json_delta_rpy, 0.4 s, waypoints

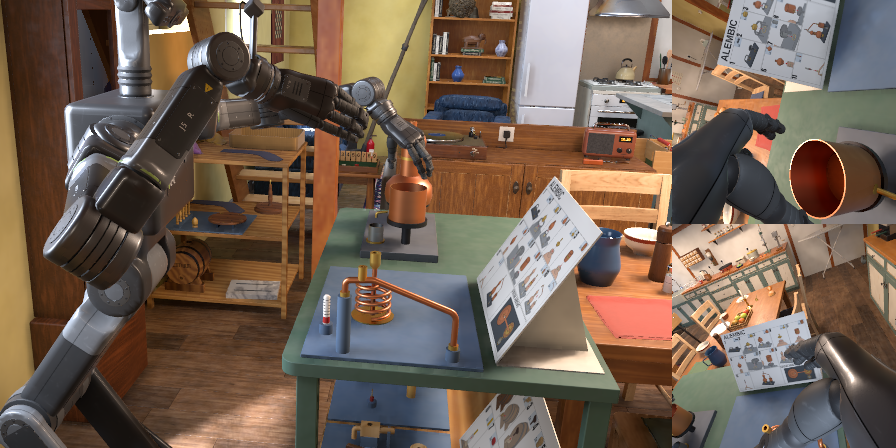R 389 -235 445, 22 83 -52, 96 -27 -1, 96, tips 15 -12 123, 21 106 124, 4 106 125, -13 107 122, -28 104 102. L 560 384 224, 24 26 -94, -72 69 1, 96, tips 15 12 123, 24 -105 124, 6 -107 125, -10 -40 66, -21 -39 60. Base. Camera 463 -1359 609, -5 95 -30, 100 6 3

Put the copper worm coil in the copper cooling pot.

{"right": {"position": {"x": -0.2, "y": 0.2, "z": 0.1}}, "left": {"position": {"x": -12.7, "y": -71.4, "z": 1.4}, "rotation": {"roll": -0.2, "pitch": -0.3, "yaw": -2.0}, "grip": 0.72, "thumb": {"thumb_x": 0.1, "thumb_y": -17.7, "thumb_z": 1.2}, "index": {"index_x": -0.1, "index_y": 22.0, "index_z": 0.9}, "middle": {"middle_x": -0.1, "middle_y": 19.4, "middle_z": 0.0}, "ring": {"ring_x": 0.1, "ring_y": 0.2, "ring_z": -0.4}, "little": {"little_x": 0.3, "little_y": 0.0, "little_z": -0.7}}, "base": {"forward": 0.1, "left": -0.1, "turn_left": 0.0}}
